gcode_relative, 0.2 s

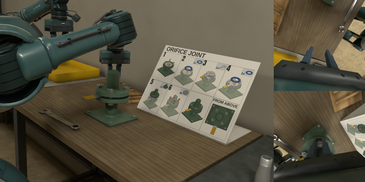R 433 140 128, 1 -1 -100, 100 -9 1, 18. L 256 332 222, 0 0 -100, -88 -48 0, 40. Base. Camera 53 -894 412, 41 87 -28, 91 -40 8

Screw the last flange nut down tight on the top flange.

T1 G91 G1 X2.0 Y-0.6 Z-0.1 A0.4 B-0.1 C-25.8 S15.4
T2 G91 G1 X0.0 Y0.0 Z0.0 A0.0 B0.0 C0.0 S40.6
